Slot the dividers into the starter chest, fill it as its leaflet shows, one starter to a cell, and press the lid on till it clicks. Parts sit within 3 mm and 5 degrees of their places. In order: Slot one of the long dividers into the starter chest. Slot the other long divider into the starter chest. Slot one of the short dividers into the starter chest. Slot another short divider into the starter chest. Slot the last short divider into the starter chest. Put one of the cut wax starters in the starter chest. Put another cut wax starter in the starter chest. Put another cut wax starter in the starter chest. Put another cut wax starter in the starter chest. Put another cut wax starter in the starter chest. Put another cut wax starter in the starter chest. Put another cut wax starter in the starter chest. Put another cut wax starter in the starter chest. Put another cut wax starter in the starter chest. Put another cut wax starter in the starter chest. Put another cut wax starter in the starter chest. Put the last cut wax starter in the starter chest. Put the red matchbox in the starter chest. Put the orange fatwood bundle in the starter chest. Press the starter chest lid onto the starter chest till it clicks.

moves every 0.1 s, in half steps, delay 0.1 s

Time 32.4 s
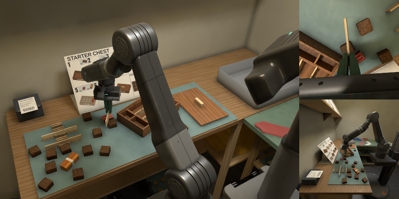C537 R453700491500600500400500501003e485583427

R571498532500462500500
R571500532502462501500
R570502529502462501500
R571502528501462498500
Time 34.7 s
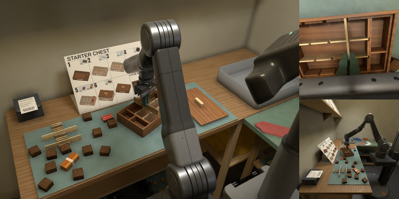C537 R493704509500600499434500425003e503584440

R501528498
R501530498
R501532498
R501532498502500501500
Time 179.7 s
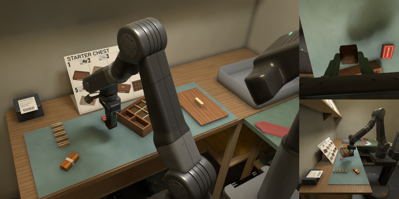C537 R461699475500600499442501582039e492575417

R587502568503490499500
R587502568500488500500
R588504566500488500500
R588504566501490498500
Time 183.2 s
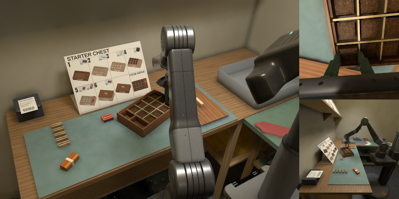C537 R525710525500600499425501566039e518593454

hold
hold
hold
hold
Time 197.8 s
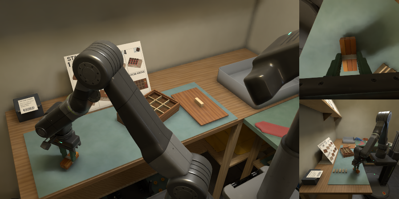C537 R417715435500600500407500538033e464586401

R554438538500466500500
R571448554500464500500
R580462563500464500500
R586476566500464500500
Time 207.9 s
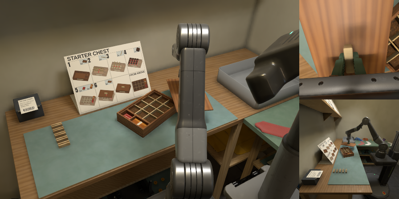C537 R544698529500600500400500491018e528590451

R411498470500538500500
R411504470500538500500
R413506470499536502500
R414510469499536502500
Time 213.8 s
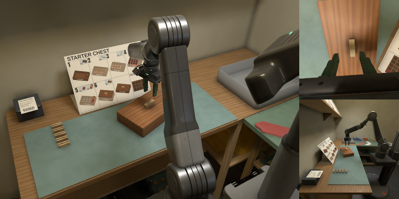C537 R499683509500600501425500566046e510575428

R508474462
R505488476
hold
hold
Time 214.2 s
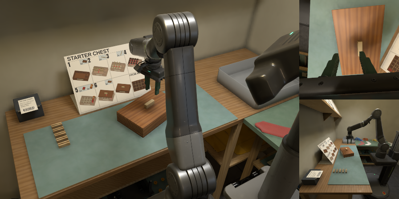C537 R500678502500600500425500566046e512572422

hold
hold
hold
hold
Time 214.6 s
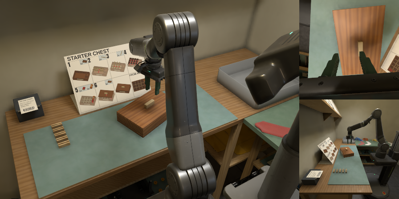C537 R500678502500600500425500566046e512572422

hold
hold
hold
hold
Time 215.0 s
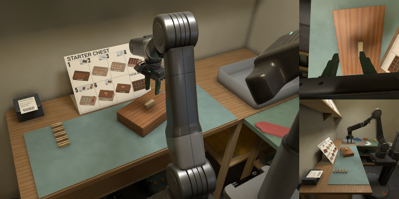C537 R500678502500600500425500566046e512572423

hold
hold
hold
hold
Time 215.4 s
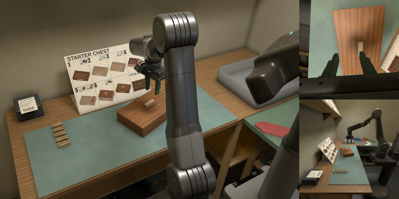C537 R500678502500600500425500566046e512572423

done
